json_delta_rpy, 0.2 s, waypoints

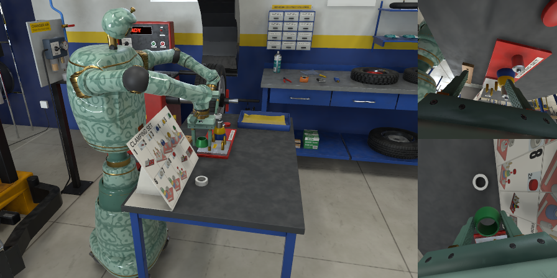R 506 -157 154, 0 -1 -100, -100 -10 0, 55. L 417 329 123, 1 -58 -82, 100 1 0, 82. Base. Camera 817 -1324 723, -21 88 -41, 97 23 -1

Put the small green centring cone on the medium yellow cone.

{"right": {"position": {"x": -0.7, "y": 41.6, "z": 0.5}, "rotation": {"roll": -0.2, "pitch": 0.5, "yaw": 1.0}, "grip": 0.41}, "left": {"position": {"x": 0.9, "y": -0.9, "z": 0.3}, "rotation": {"roll": -0.2, "pitch": 0.2, "yaw": 0.1}}, "base": {"forward": 0.3, "left": 0.0, "turn_left": 0.0}}
